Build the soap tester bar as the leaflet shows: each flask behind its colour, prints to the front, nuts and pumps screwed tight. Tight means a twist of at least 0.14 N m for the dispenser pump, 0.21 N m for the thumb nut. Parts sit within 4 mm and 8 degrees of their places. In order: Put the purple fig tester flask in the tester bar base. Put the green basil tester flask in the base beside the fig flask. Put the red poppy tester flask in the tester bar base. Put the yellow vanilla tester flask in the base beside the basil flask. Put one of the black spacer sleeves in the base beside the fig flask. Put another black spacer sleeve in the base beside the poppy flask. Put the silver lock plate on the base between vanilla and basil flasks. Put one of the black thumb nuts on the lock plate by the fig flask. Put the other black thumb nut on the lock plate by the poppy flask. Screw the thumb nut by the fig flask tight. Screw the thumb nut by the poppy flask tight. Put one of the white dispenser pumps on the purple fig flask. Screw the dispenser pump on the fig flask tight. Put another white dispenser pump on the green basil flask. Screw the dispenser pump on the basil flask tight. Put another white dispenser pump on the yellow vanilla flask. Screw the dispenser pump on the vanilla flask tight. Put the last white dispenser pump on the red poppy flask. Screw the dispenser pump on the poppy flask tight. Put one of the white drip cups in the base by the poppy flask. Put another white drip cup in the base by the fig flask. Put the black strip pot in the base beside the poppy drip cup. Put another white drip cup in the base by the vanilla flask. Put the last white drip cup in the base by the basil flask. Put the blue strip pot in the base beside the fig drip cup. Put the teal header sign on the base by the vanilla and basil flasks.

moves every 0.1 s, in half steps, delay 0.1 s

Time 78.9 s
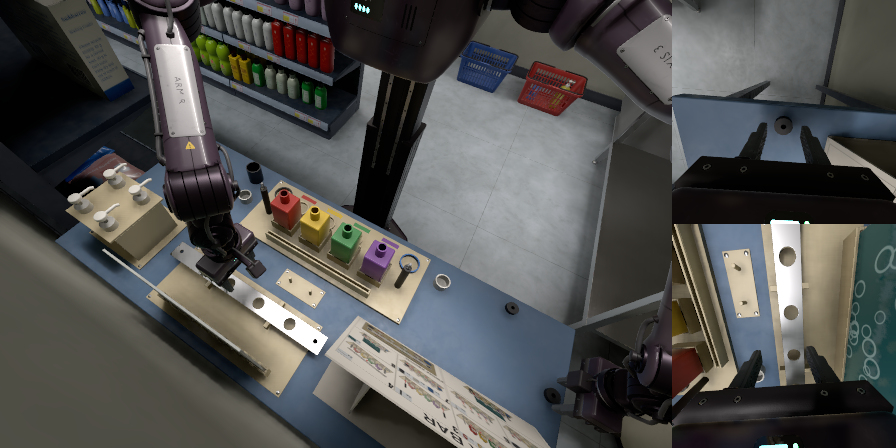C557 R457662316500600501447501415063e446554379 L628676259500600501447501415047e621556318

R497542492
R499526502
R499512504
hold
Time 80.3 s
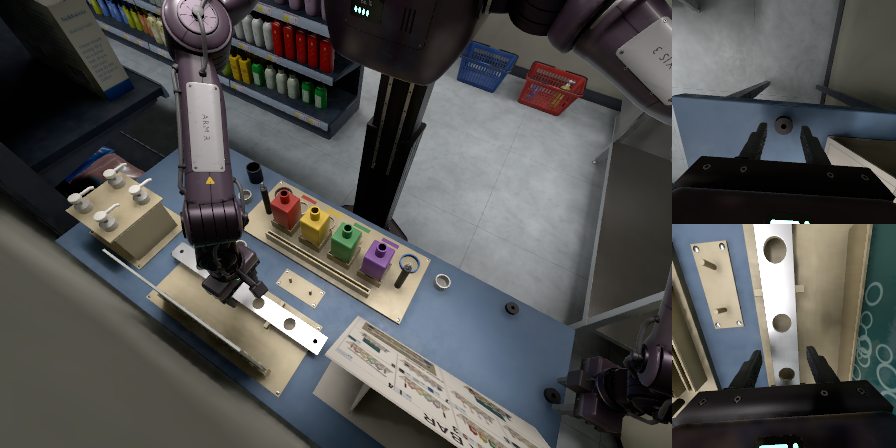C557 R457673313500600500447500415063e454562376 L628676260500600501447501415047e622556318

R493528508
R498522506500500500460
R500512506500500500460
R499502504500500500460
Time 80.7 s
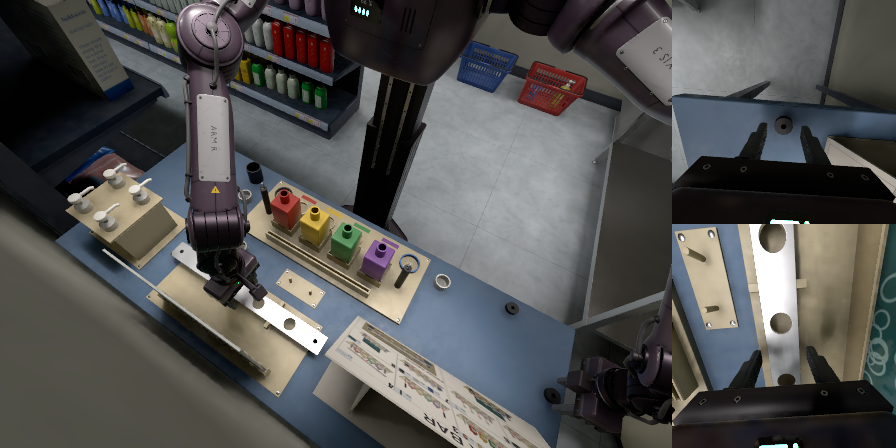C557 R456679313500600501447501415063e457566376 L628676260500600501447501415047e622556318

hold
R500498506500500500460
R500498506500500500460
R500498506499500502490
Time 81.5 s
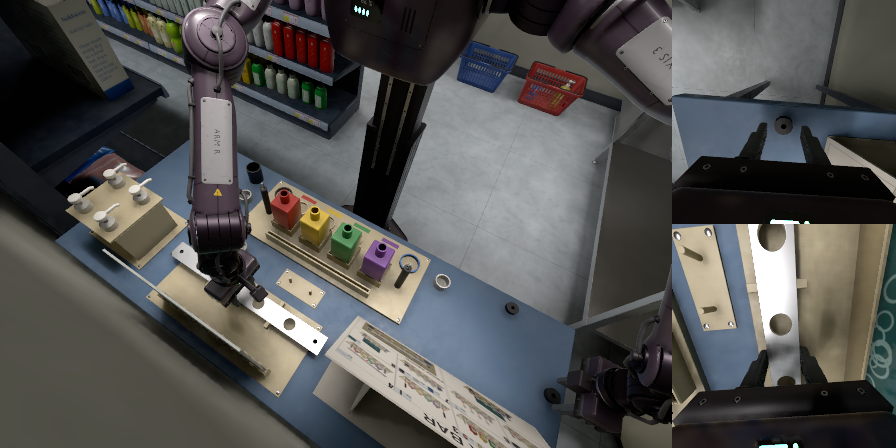C557 R456679313500600501447501415043e458567376 L628676260500600501447500415047e622556318

hold
hold
R500480506
R503458508
R513438516
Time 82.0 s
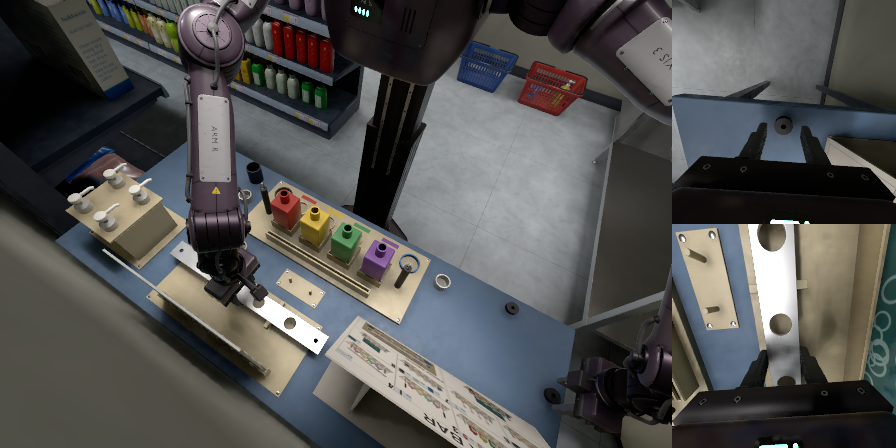C557 R456677313500600500447500415043e457566376 L628676259500600501447501415047e622556318

R526426528
R543416545e445438521
R558414561e449442522
R568426574e458458524
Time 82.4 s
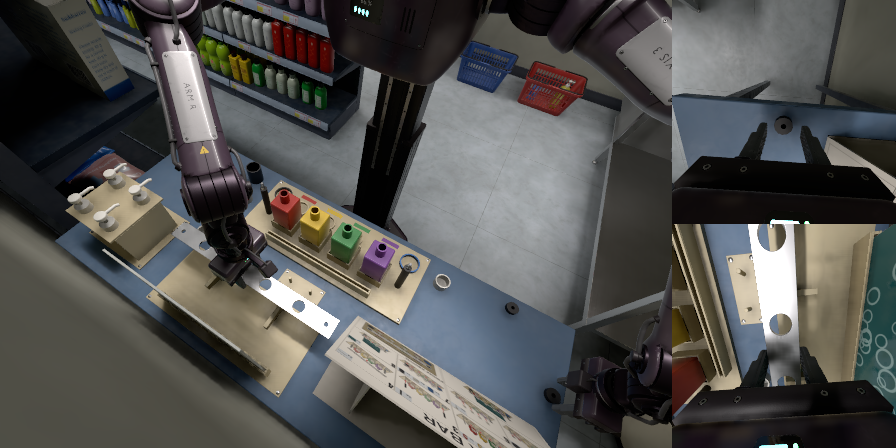C557 R463661320500600500447500415043e444554380 L628676260500600501447501415047e622556318

R571440583e465470528
R573450590e475478520
R576456589e485484514
R586458574e504490495 Le493506499
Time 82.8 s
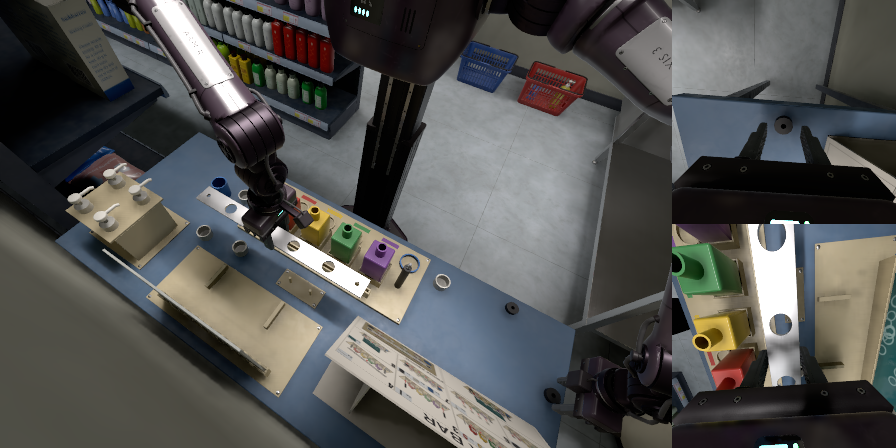C557 R479648338500600500447500415043e435546386 L628677260500600501447501415047e622556318

R599458554e524490476
R597468531e541498462
R588472508e551486457
R566488504e548480462
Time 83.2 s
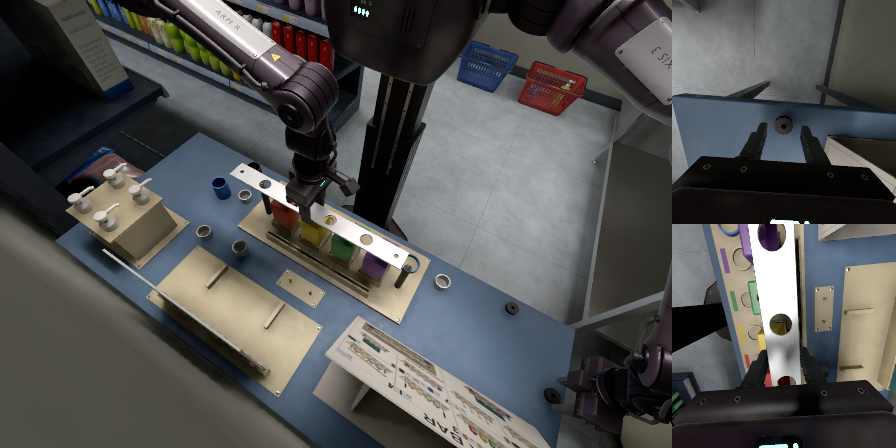C557 R499640347500600500447500415043e439544383 L628676260500600500447500415047e622556318

R540502506e532490478
R518516507e519506487
R505524507
R500524506
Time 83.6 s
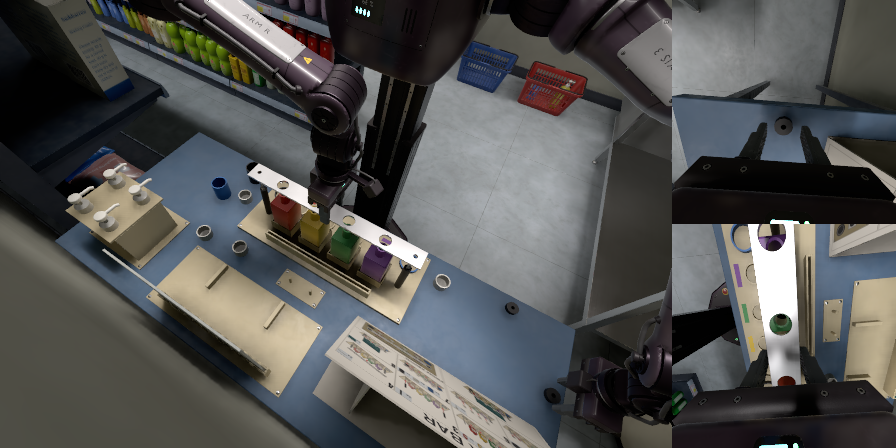C557 R507642348500600501447501415043e446542377 L628676259500600500447500415047e622556318

R500520503
R500512503
R500502503
hold
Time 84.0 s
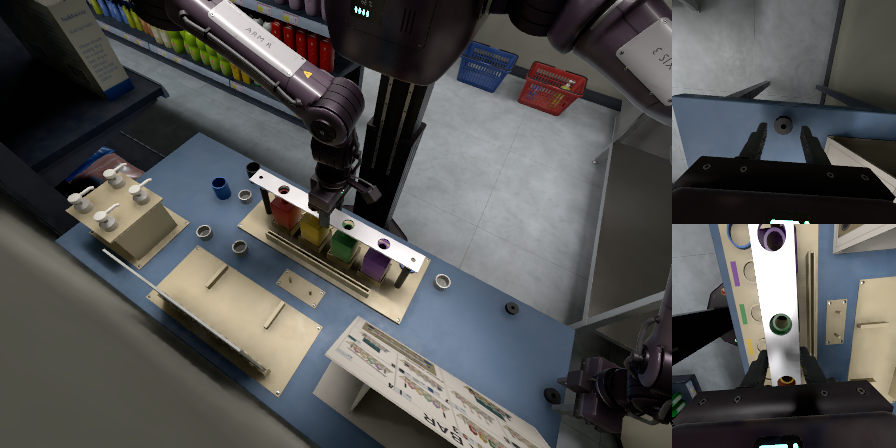C557 R507646348500600501447501415043e447545377 L628676259500600501447501415047e622556318

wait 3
L500496503
R500498500 L500494503
hold
hold
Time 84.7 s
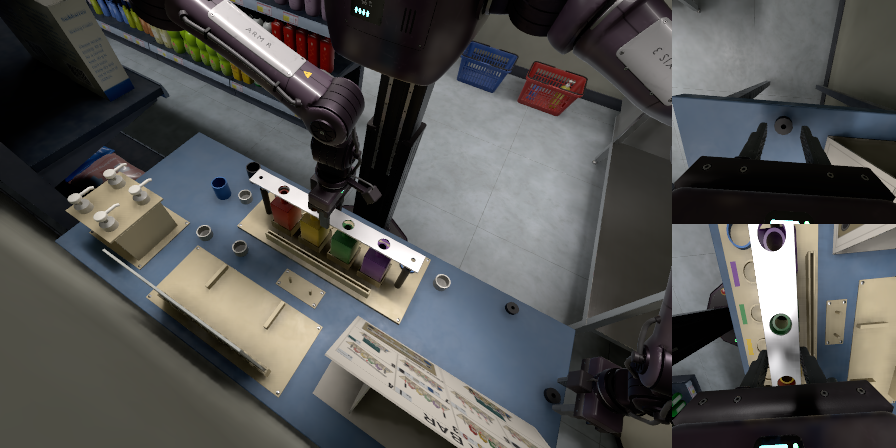C557 R507646348500600501447500415043e447545376 L628676259500600501447500415047e622556318

hold
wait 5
R497500503 L498512506
R496502505 L496526507
R496504505 L498530506
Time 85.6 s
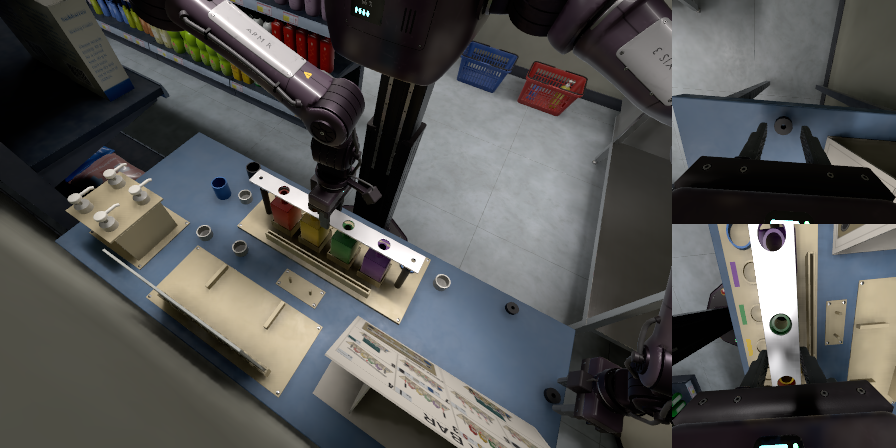C557 R507646348500600501447500415043e447545376 L628677260500600501447501415047e622557318

R499504504 L499524504499498502460
R500508503 L499512504499498502460
R500510503 L499502504498500499460
R500510506
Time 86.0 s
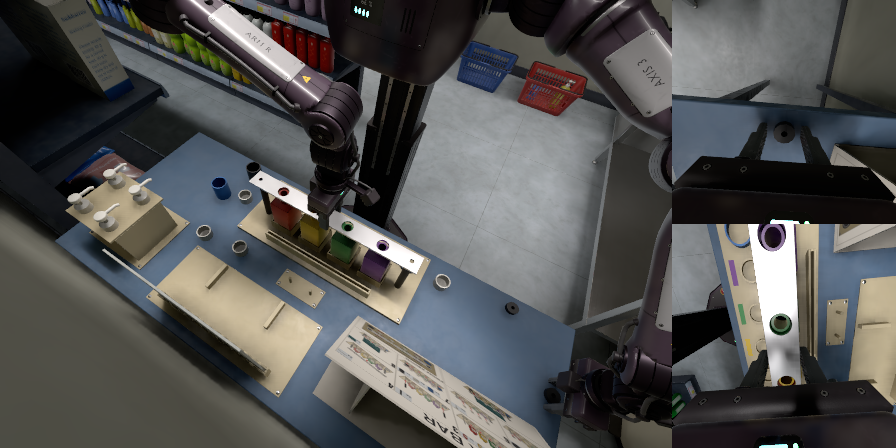C557 R507648348500600501447501415043e447546377 L628683260499600501448500415047e619562317

R500508506
R499504502 L500496503500500500462
R497500497 L500496503
R499500502
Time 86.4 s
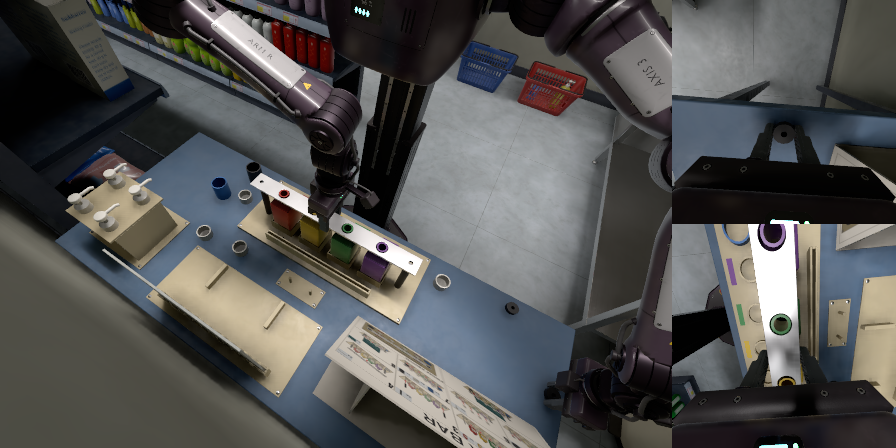C557 R507650348500600501447500415043e447547376 L628683260500600500447500415029e619562317

R502502504 L499496504
R500502506
hold
hold
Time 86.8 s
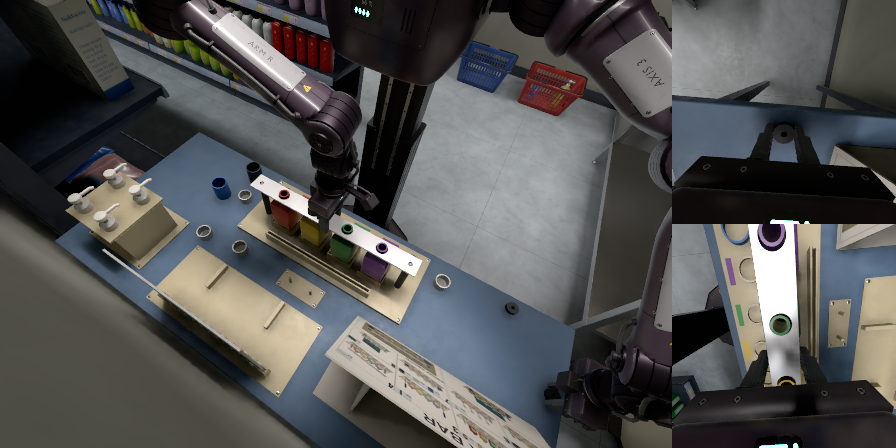C557 R507651348500600501447501415043e448548376 L628683260500600500447500415029e619562317

hold
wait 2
R500506503
R499512504
R498510506
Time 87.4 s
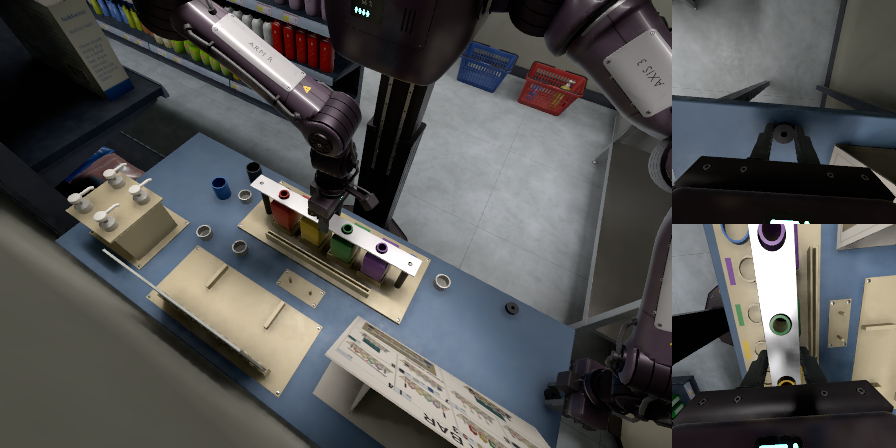C557 R507652348500600501447501415043e448548376 L628683260500600500447500415029e619562317

R498506506
R499504504
R499502502
R500500500
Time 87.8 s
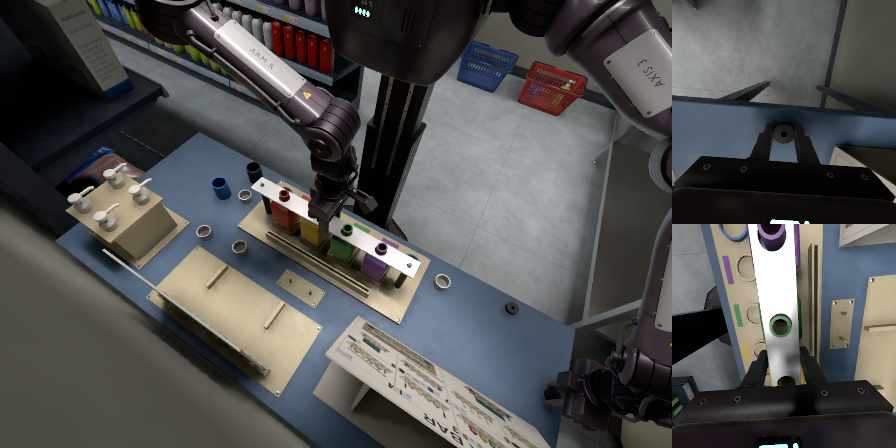C557 R507654348500600501447500415043e448550376 L628683260500600500447500415029e619562317

R500500497
R502502501
R499504504
hold
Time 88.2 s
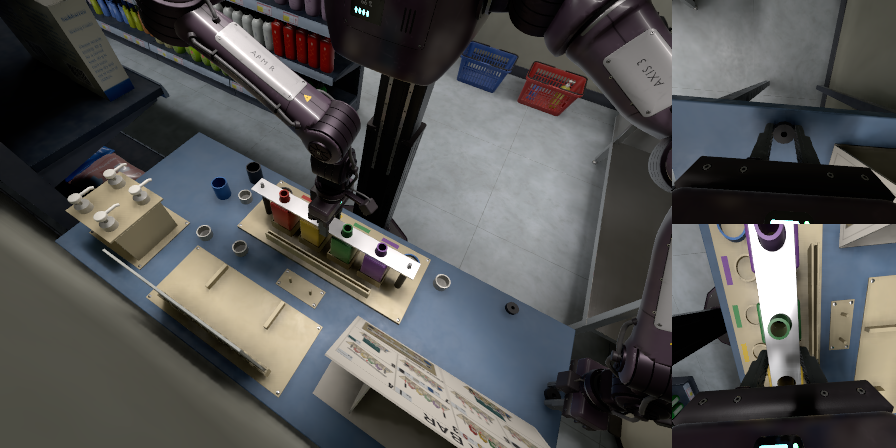C557 R507655348500600501447501415043e448550376 L628683260500600500447500415029e619562317

R499498504
hold
hold
R500498503500500500512 L493480508
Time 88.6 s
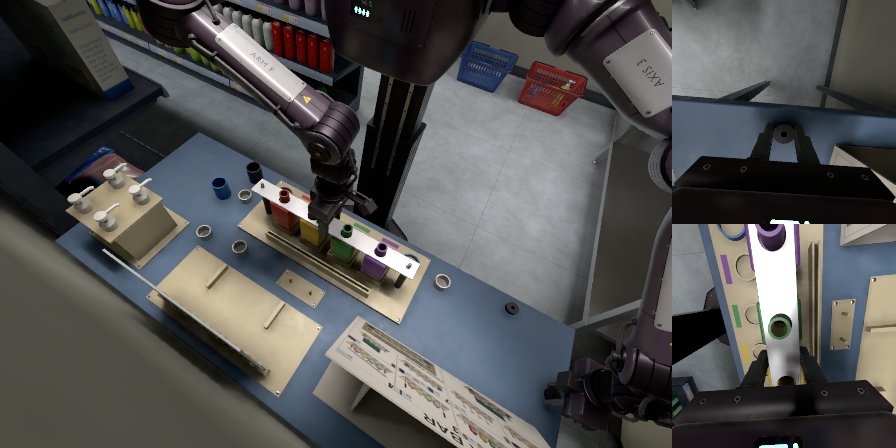C557 R507655348500600501447500415043e448550376 L628683260500600500447500415029e619562317

L484462515
L467456532
L447456549
L428454562
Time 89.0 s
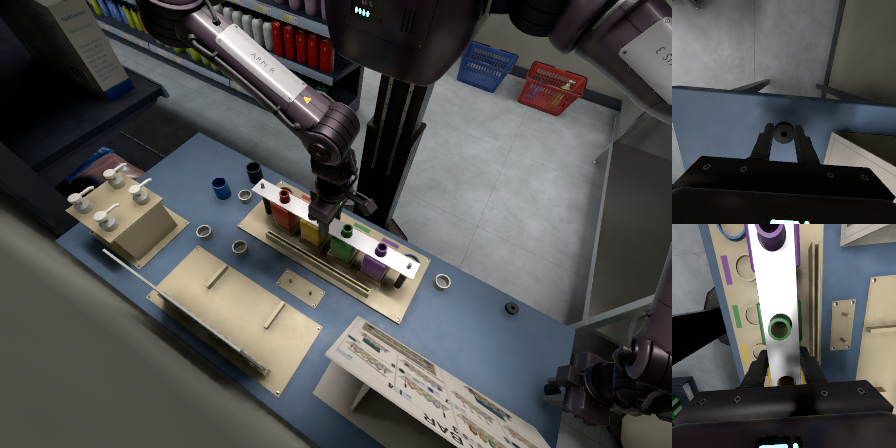C557 R507655348500600501447501415043e448551376 L624677263500600500447500415029e625555319

R497496503 L417452569
R499482502 L412450572
R497466503 L410452573
R487460512e488470505 L412452572
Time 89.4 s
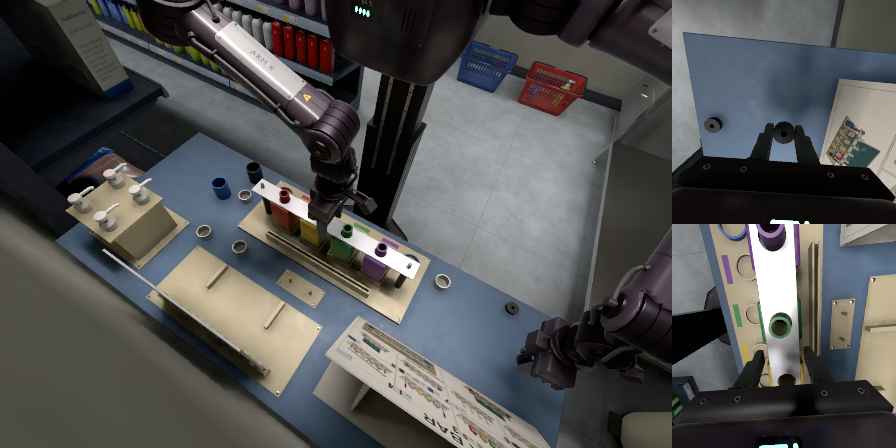C557 R507654348500600501447501415055e448550376 L606667277500600499447500415029e635548326

R472460523 L412452572
R446470541 L412452575
R423480558 L410452573
R407490571 L410450573e481492479
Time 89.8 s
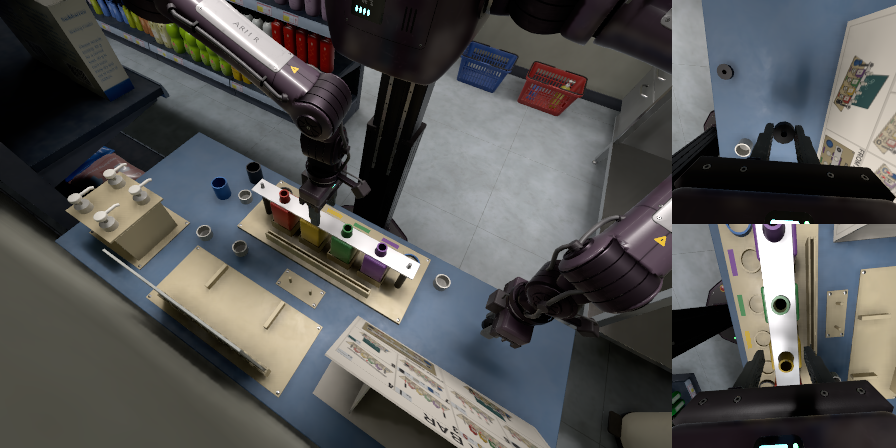C557 R500646352500600501447500415055e441544381 L587657292500600500447500415029e637546328

R402496574 L412450572
R401498575500500500500e431480596 L413452570
R402500574 L417454571
R402500574 L427458564
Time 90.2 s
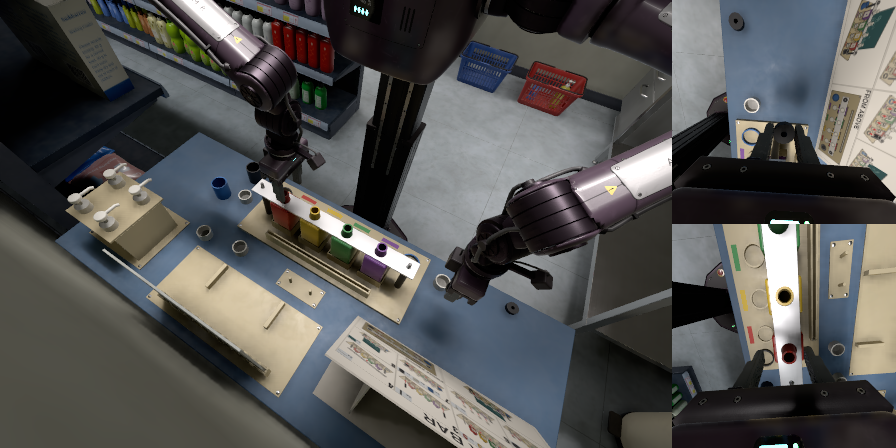C557 R479644368500600500447500415055e423539401 L567646307500600500447500415029e632544323

R402500574 L436466553
R402500574e467508649 L449486543
R401502575e482524656 L464506532
R402516574e499524642 L482520518
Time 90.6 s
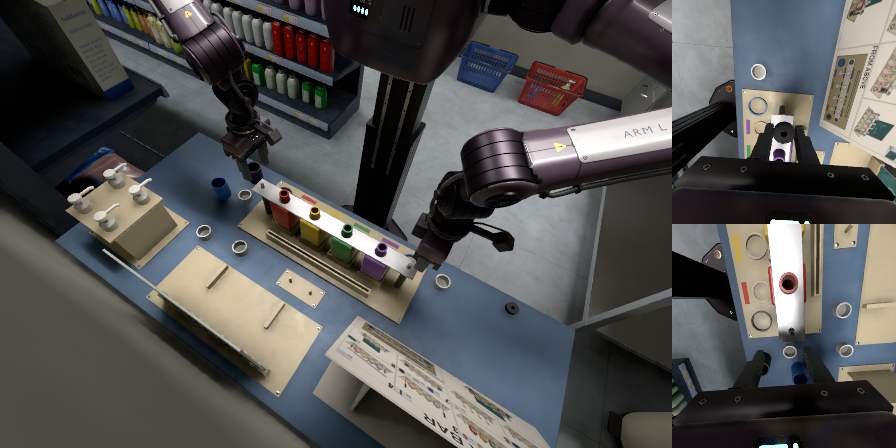C557 R457645383500600500447500415055e413539430 L553639319500600500447500415029e622544316

R406530569e512522621 L493524508
R417544563 L502524501
R429554555 L503520500
R448548539 L503512500
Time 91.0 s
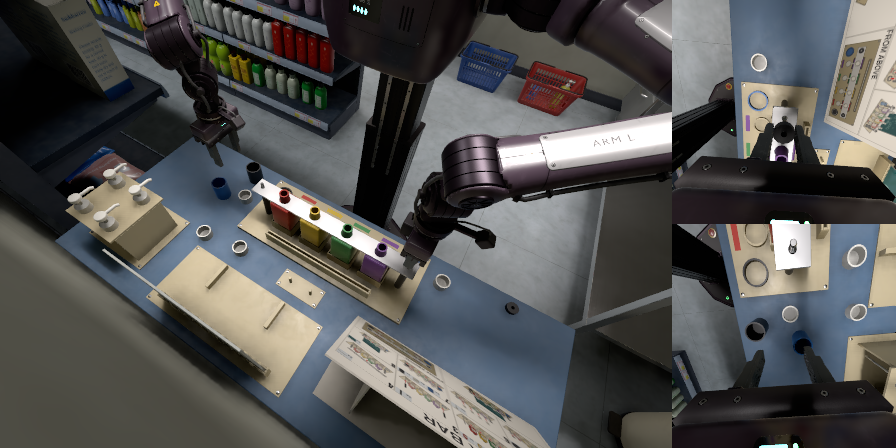C557 R437651398501600500447501415055e415544458 L550644321500600500447500415029e618547314

R465532525
R483514514 L502500501
hold
hold
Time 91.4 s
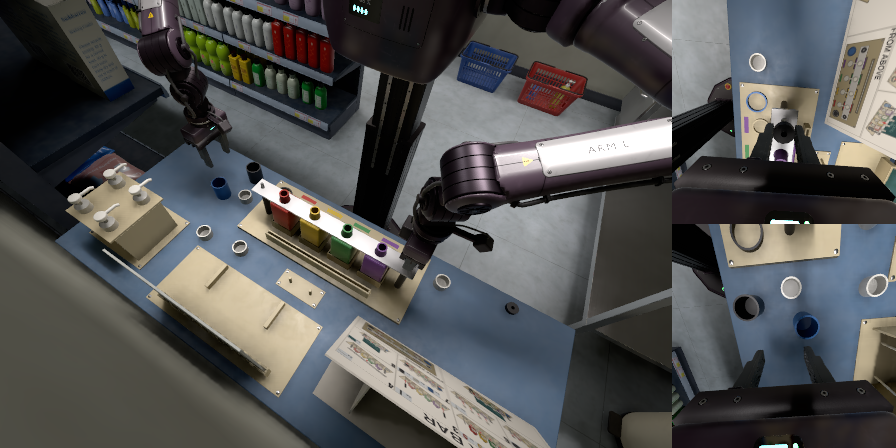C557 R428659404500600501447501415055e416545463 L550646321500600500447500415029e617547314

R503498500
hold
hold
R503500500 L501500498
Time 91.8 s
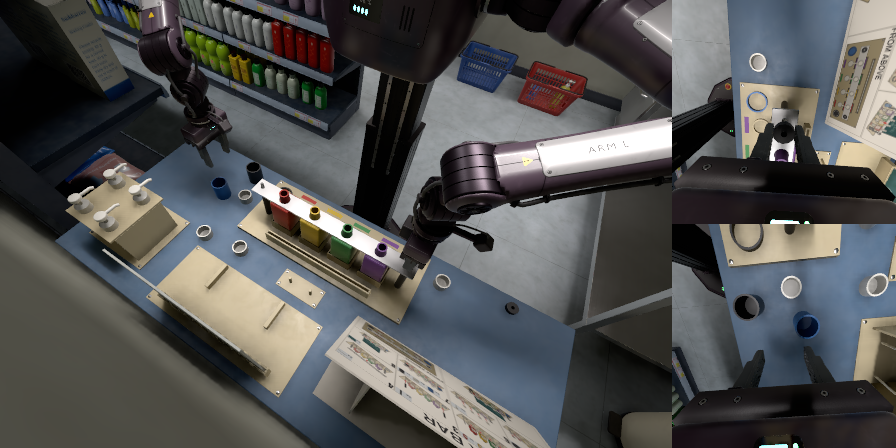C557 R428659404500600500447500415055e416545463 L550646321500600500447500415029e617547314

R504500498 L504500498
L503500500
hold
hold
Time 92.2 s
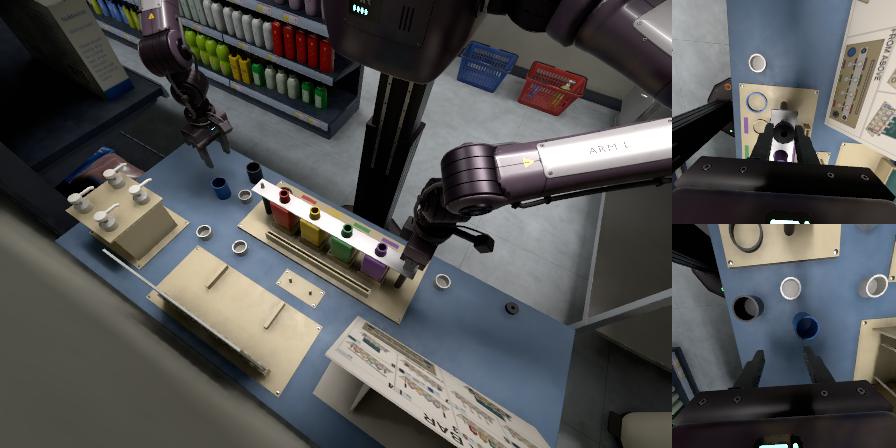C557 R428659404500600500447501415055e416545462 L550646321500600500447500415029e618547314

R502498501
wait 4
L502504501502500504500
L502508501503500508500
L503508503505500507500
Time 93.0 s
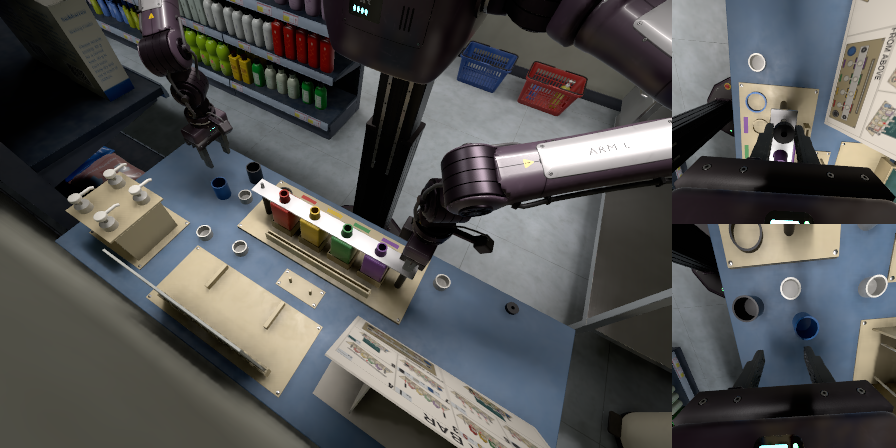C557 R428659404500600500447501415055e416545462 L550647321499600501447500415029e618548314

L503508503
L502510501
L500512500
hold
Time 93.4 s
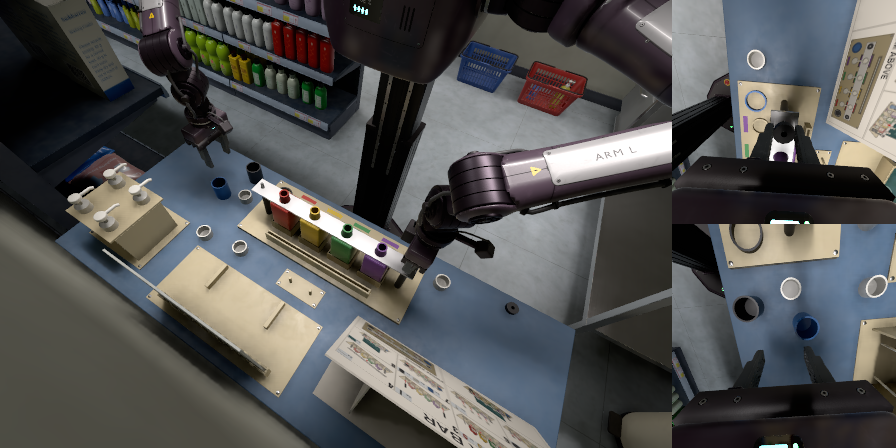C557 R428659404500600500447500415055e416545462 L550648321496600503447500415029e620548315

L500502503
hold
hold
L500506503
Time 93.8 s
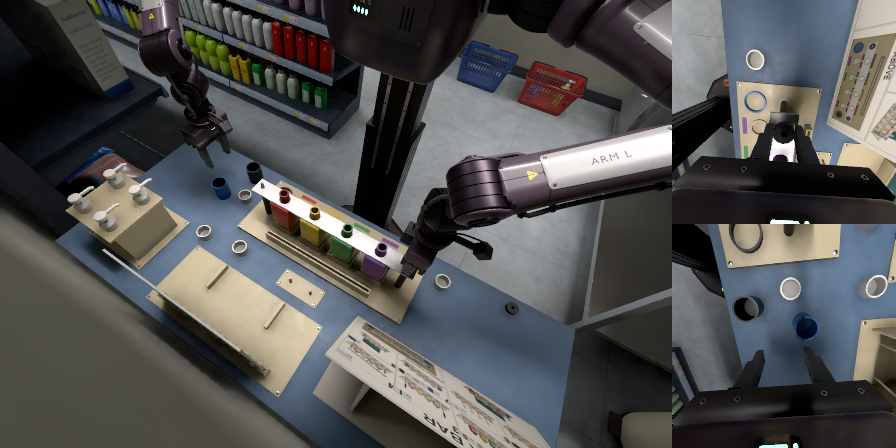C557 R428659404500600501447501415055e416545462 L550650321496600503447500415029e620549315

L500512503500500500512
hold
L500504503
hold
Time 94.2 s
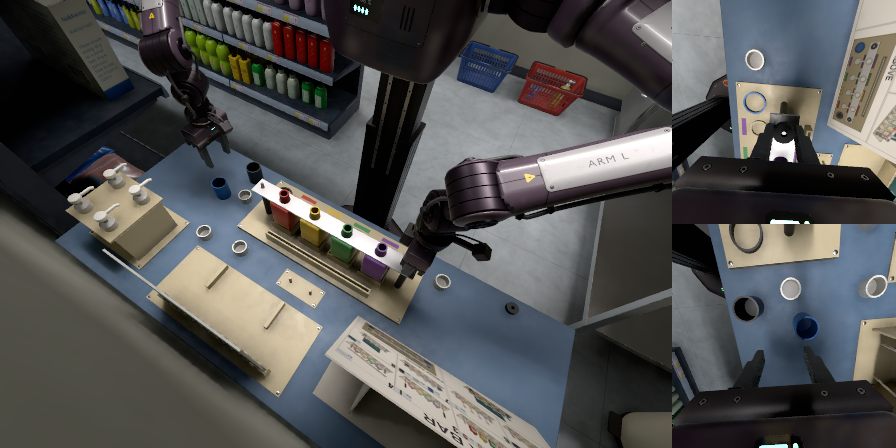C557 R428659404500600500447500415055e416545462 L550651321496600502447500415029e619549315

hold
hold
hold
hold
hold
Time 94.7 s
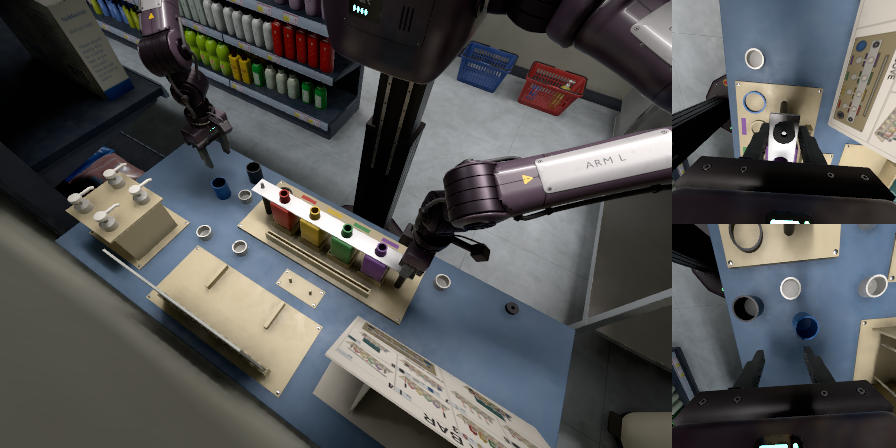C557 R428659404500600500447501415055e416545463 L550652321496600503447500415041e619549315

L500482500
L500464500e504480498
L502450501
L503442503
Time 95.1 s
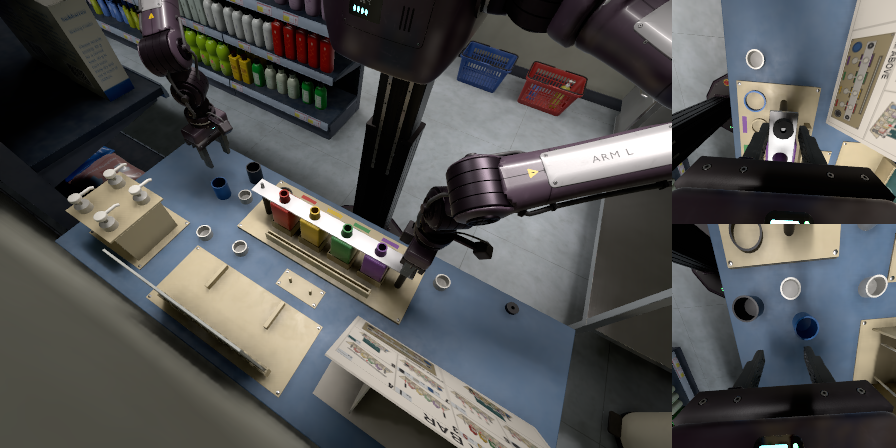C557 R428659404500600501447501415055e416545463 L550648321496600503447500415041e620547315

L503448503
L502460501
L502478501
hold
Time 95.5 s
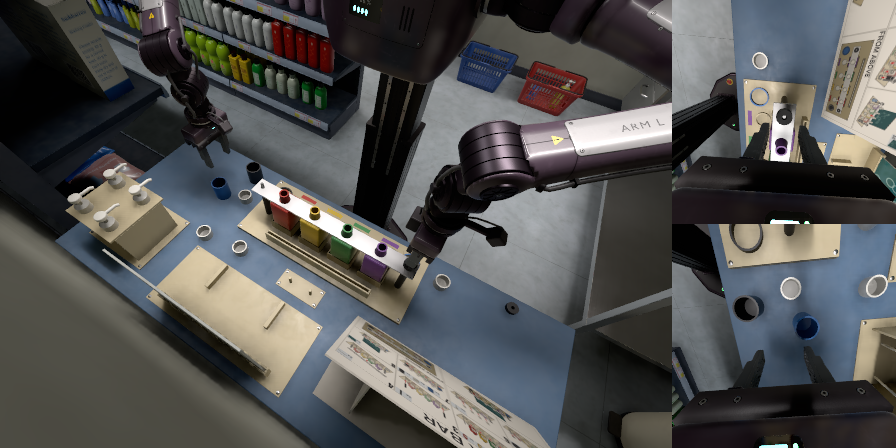C557 R428659404500600500447500415055e416545463 L550637321496600502447500415041e622544316

hold
hold
hold
B493494500
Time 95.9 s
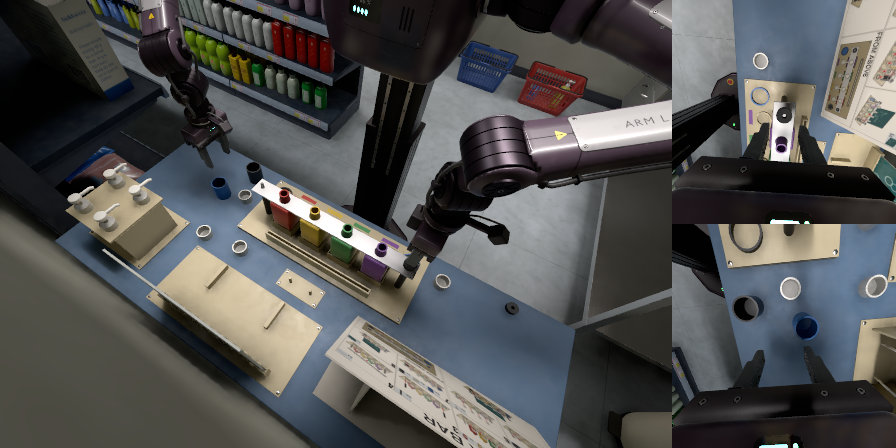C557 R428659404500600500447501415055e416545463 L550636321496600503447500415041e622544316

B482484500
B471474500
B464468500
B462466500
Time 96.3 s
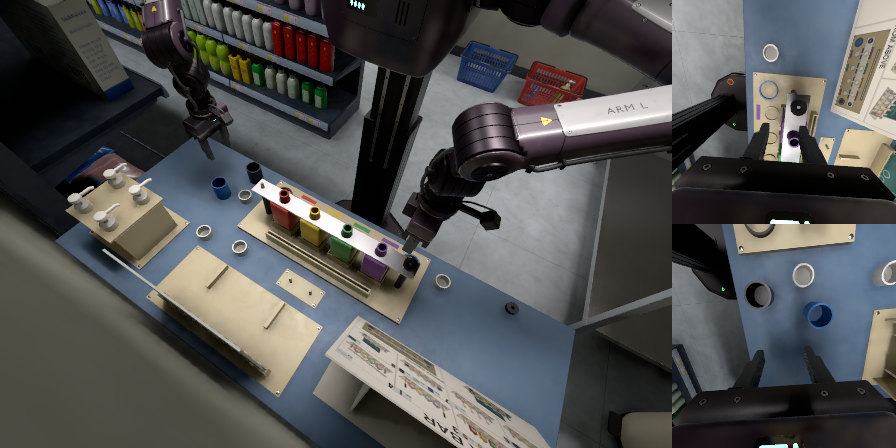C557 R427659415500600501447501415055e415545472 L549637331496600503447501415041e621544325

B466469500
B475477500
L502506486 B488488500
hold
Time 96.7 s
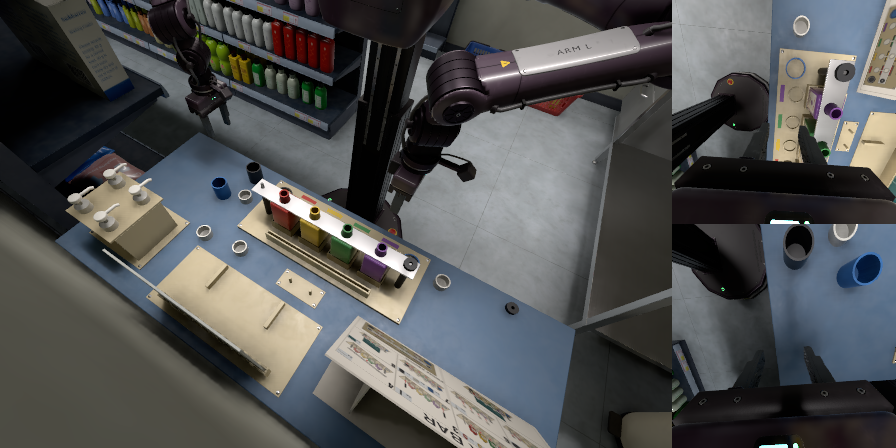C557 R422659435500600500447500415055e411545491 L544636352497600502447500415041e617544345

hold
hold
hold
hold
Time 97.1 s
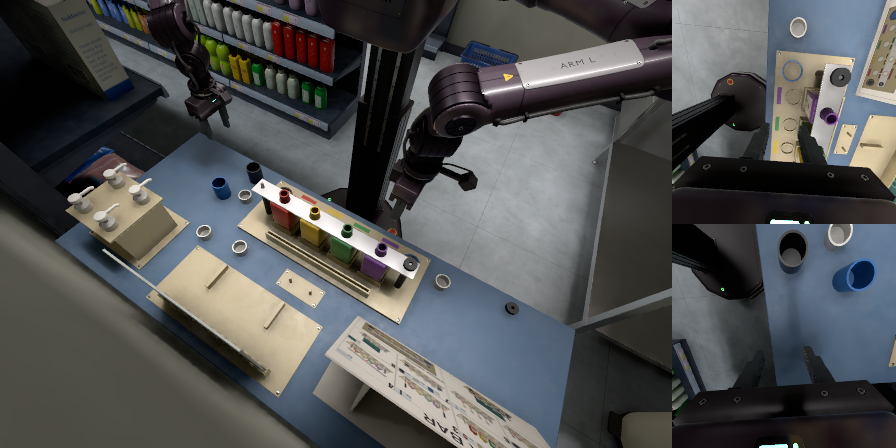C557 R423659431500600501447501415055e410545491 L545637348496600503447501415041e617544345

hold
hold
hold
hold
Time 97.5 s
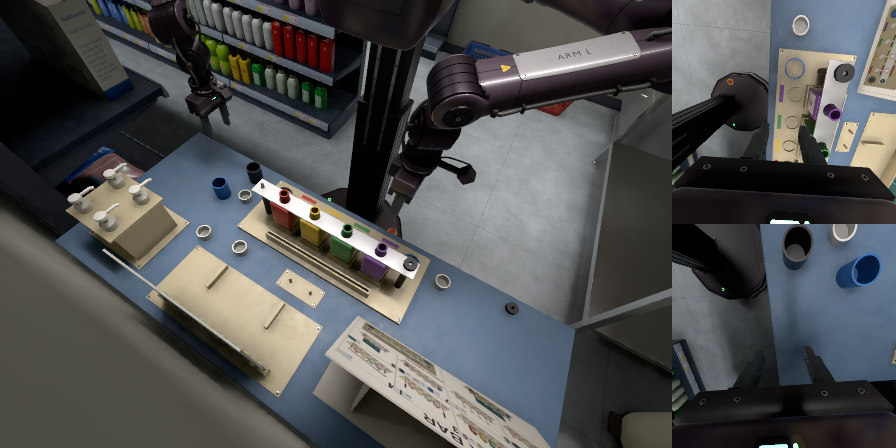C557 R423659434500600500447500415055e411545492 L545636351496600502447500415041e617544346

L507502498
L525508490
L548518478
L572530462
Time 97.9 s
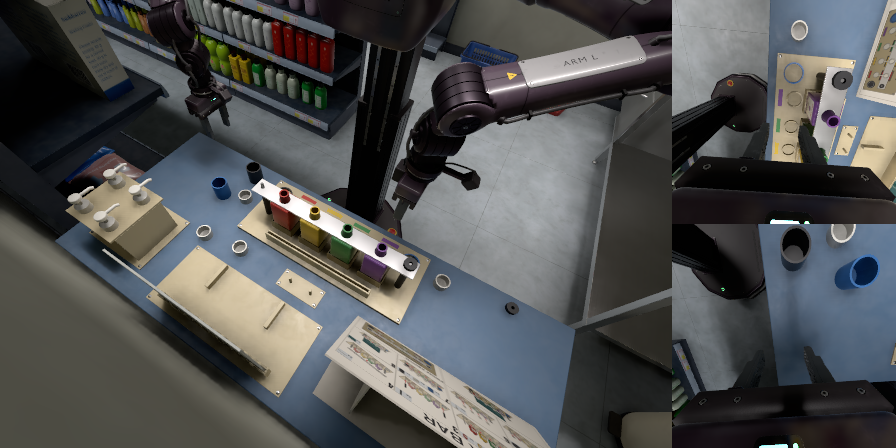C557 R423659433500600500447501415055e411545492 L548638348496600503447500415041e619544347

L590542451498500499503
L601546444
L605546440498500499500
L605546440
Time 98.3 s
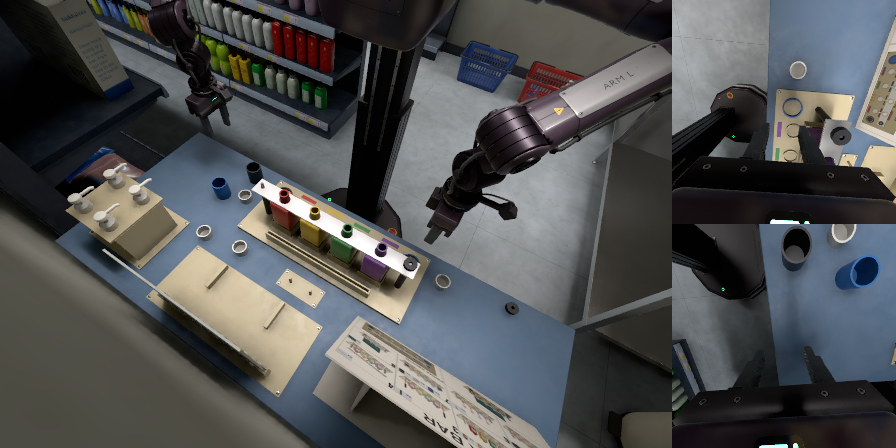C557 R423659433500600500447500415055e411545492 L568647337497600502447500415041e631545356

L603546441498500499504
L605546443
L602546443497500497500
L602546443
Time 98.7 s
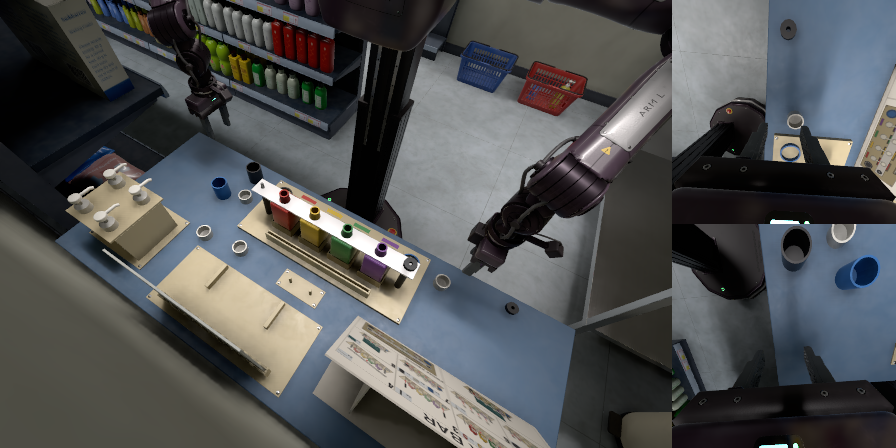C557 R423659433500600500447500415055e411545492 L591658324498600502447501415045e636545363

L602546443
L598544445
L590540448e477510475
L568534461497500497500
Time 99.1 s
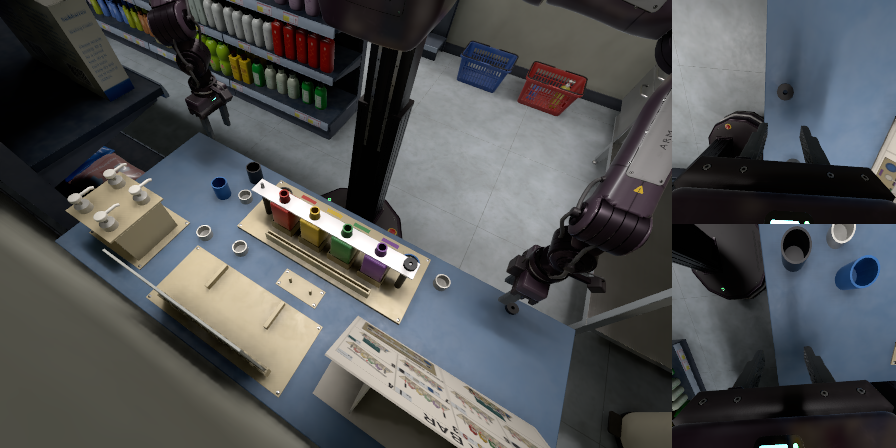C557 R423659433500600500447500415055e411545492 L613668311499600502447501415045e635547361

L545528473
L522528493
L506522500
L500512503
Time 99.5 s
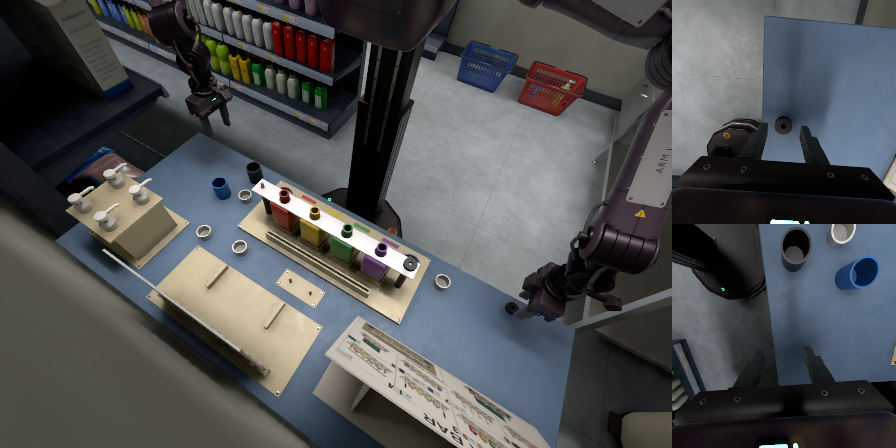C557 R423659433500600501447500415055e411545492 L622675306500600501447500415045e630549357

hold
hold
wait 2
L497498503
L497496503
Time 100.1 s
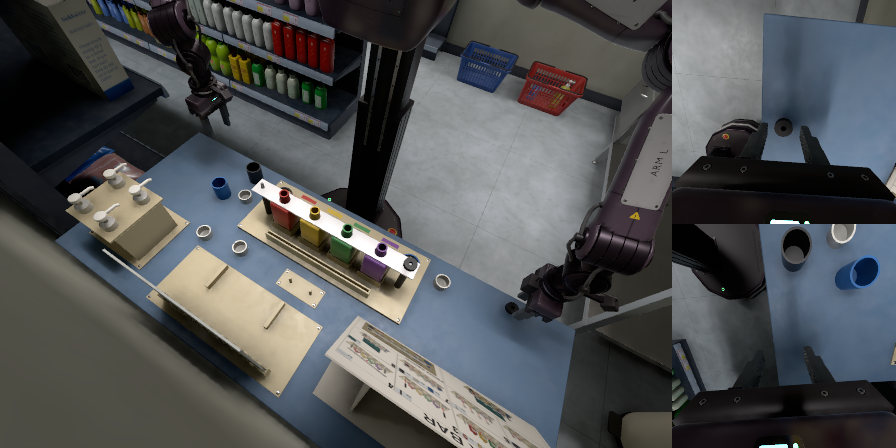C557 R423659433500600501447500415055e411545492 L622676306500600500447500415045e629550356

L497496503
hold
hold
hold
L496512505
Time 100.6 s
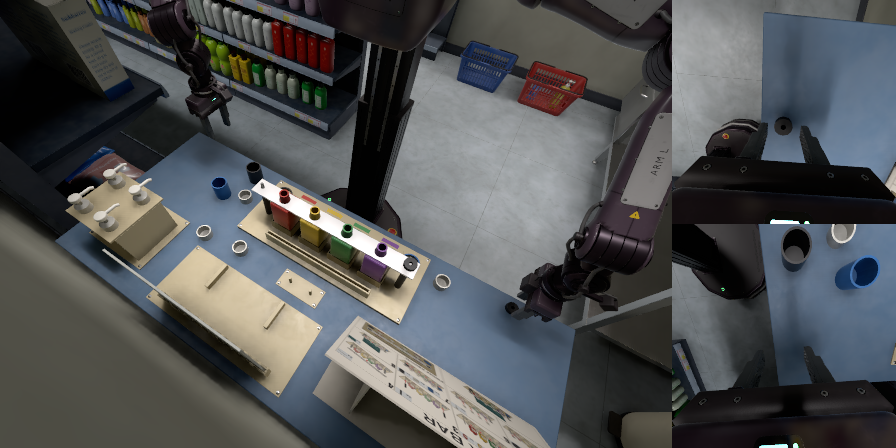C557 R423659433500600501447500415055e411545492 L621676306500600500447500415045e630550356

L495526506
L496530505
L500526503500500500460
L500516503500500500460
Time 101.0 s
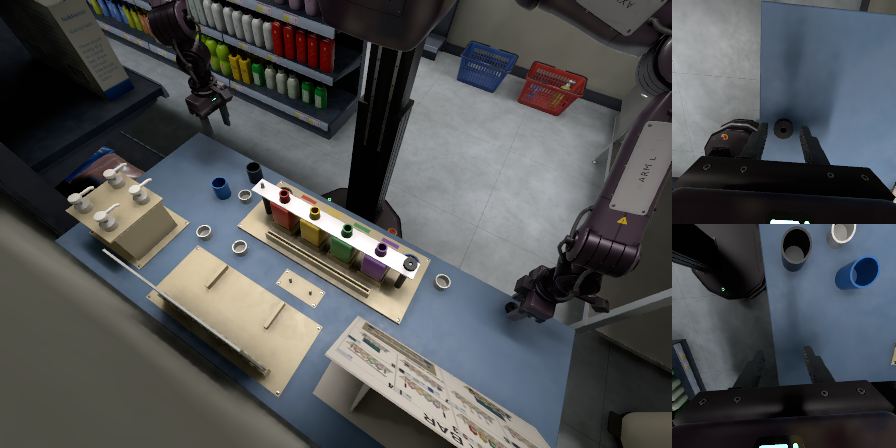C557 R423659433500600501447500415055e411545492 L621681307500600500447500415045e627553354

L500504503500500500460
hold
hold
L500498503499500502464
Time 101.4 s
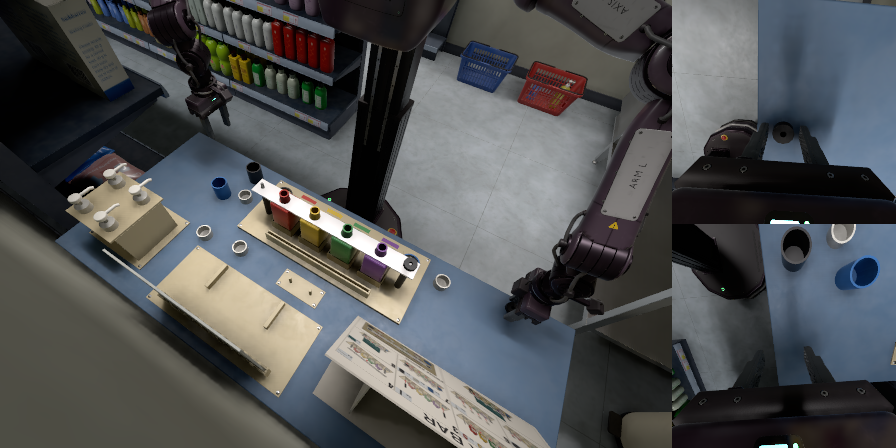C557 R423659433500600501447500415055e411545492 L621683307500600501447501415036e626554354

hold
hold
hold
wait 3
L493480505
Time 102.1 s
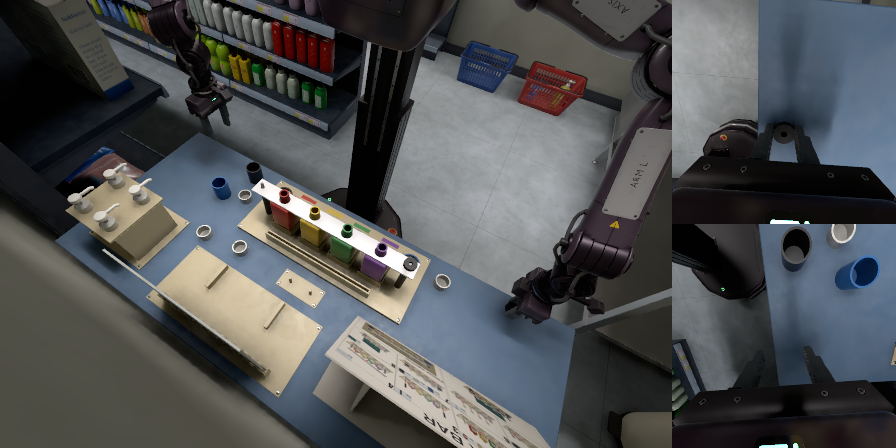C557 R423659433500600501447501415055e411545492 L621683307499600500447500415029e626554354

L481464510
L459462523
L435466539
L414468550
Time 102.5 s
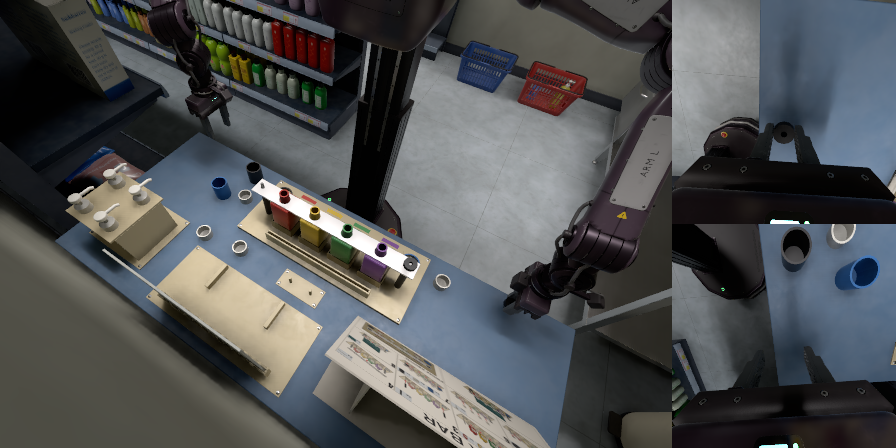C557 R423659433500600501447501415055e411545492 L616678309499600500447500415029e630550356

L401470557
L395472560
L395472560e488498487
L397472559501500498500e476500476
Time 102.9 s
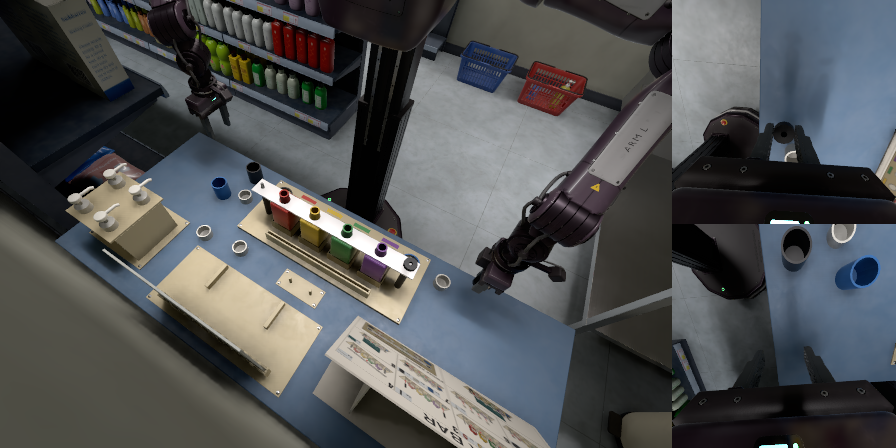C557 R423659433500600501447501415055e411545492 L595671320499600500447500415029e632548358

L395470560e468502470
L397472562
L398472560
L398472560
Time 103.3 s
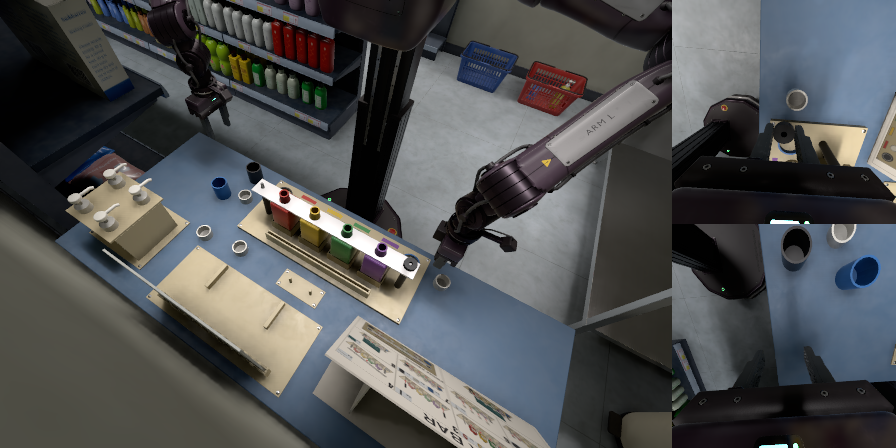C557 R423659433500600501447501415055e411545492 L572665333500600500447500415029e626548353

L397470562
L398472560e419510454
L398472560
L396470556
